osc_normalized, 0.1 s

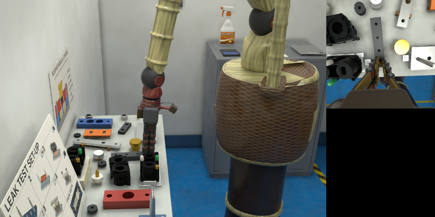R 381 331 893, 6 3 -100, 38 -93 0, 10. Camera -85 1485 1611, 30 -86 -41, -94 -33 0

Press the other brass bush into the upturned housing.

[0.001, 0.002, 0.025, 0.000, 0.000, 0.000, 1.00]
